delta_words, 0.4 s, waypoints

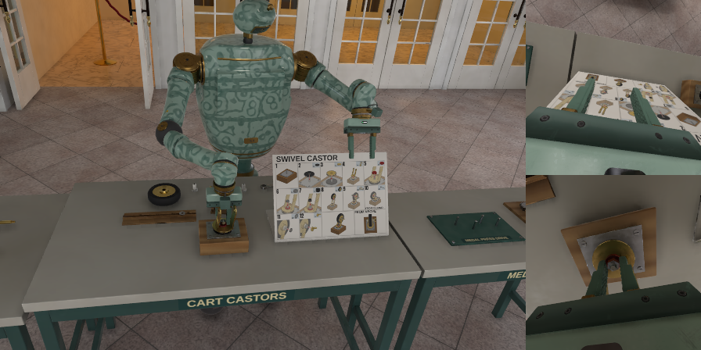R -85 810 1073, -2 100 2, 98 2 18, 21. L 364 601 1190, 5 87 -50, -99 0 -11, 60. Base. Camera 902, 3 50 86, 100 -6 0

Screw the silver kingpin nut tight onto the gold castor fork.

R right 3 near 1 tipaway 1 ccw 52 tipright 1 open 1 L right 0 B500500500
